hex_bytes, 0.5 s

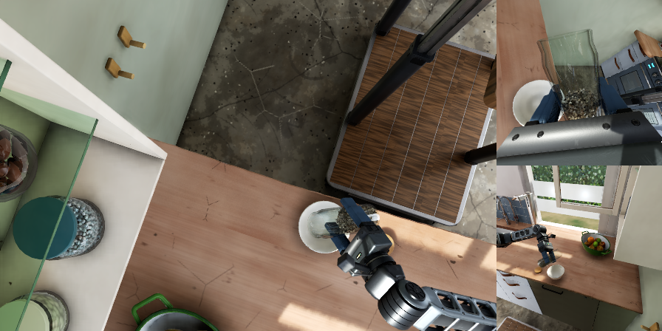R 189 1027 11, -39 57 72, 36 -63 69, 63. Camera 2129, -1 99 11, 100 1 0

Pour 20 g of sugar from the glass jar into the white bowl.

36A78A7E37654CA5A96E2
